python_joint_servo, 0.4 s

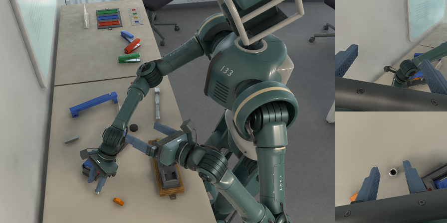R joints 66 -4 -88 54 -129 53 36, 588 113 859, 44 27 -86, 52 -86 0, 42. L joints 3 44 28 137 -86 58 -37, 402 230 1223, 68 -73 -7, -69 -61 -38, 110. Torso joints 446. Base. Camera 449 821 1860, -13 -71 -69, -98 18 0
right.servo_j([1.160, -0.071, -1.534, 0.944, -2.258, 0.922, 0.632])
right.gripper.move(0.042)
left.servo_j([0.058, 0.769, 0.489, 2.397, -1.505, 1.014, -0.637])
left.gripper.move(0.110)
torso.move(0.446)
base.move(0.000, 0.000, 0.000)

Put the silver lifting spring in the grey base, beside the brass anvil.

right.servo_j([1.124, -0.102, -1.550, 0.868, -2.265, 0.873, 0.601])
